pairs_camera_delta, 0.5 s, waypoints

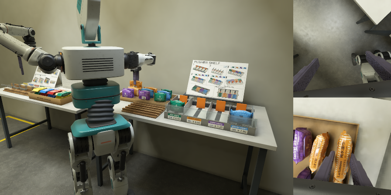R -101 -141 1852, -1 95 30, 45 -26 85, 40. L -765 -173 1314, -2 95 30, 89 -12 43, 128. Base. Camera 531, 2 -95 -30

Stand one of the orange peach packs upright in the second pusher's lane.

R: position x=+40 y=-70 z=-68 rotation rx=-0.2 ry=+18.4 rz=+5.9 grip=-2 | L: position x=+0 y=+0 z=+0
